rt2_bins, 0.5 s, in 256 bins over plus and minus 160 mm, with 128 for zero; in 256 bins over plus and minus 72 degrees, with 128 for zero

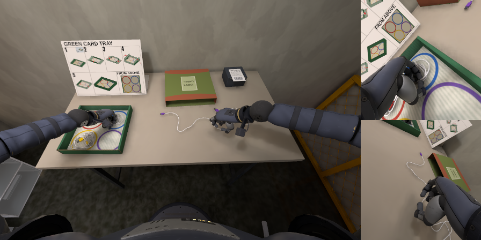R 490 -180 878, 0 0 -100, 63 78 0, 6, tips 17 32 106, 18 62 108, 7 43 74, -10 40 66, -21 39 59. L 563 358 801, 0 0 -100, -97 23 0, 0, tips 17 -37 106, 19 -53 108, 7 -45 63, -10 -43 57, -22 -42 52. Base. Head 0 54. Camera 123 0 1459, 58 0 -81, 0 -100 0

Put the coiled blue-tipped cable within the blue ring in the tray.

0 128 128 128 128 128 128 238 128 128 128 128 128 128 128 128 128 128 128 128 128 128 128 128 128 128 128 128 128 213 127 143 131 126 111 130 127 128 134 128 129 132 127 129 132 128 128 128 128 128
